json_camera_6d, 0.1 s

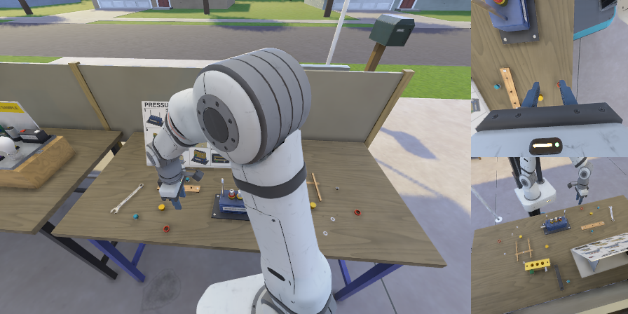R -192 150 654, 0 74 67, -8 67 -74, 40. Base. Camera 703, 0 -74 -67
{"arm": {"position": [-0.192, 0.150, 0.654], "rotation": [0.997, 0.049, -0.059, -0.077, 0.672, -0.737], "gripper": 0.040}, "base": [0.000, 0.000, 0.000]}

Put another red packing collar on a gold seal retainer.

{"arm": {"position": [-0.235, 0.189, 0.667], "rotation": [0.997, 0.055, -0.055, -0.077, 0.670, -0.738], "gripper": 0.040}, "base": [0.000, 0.000, 0.000]}
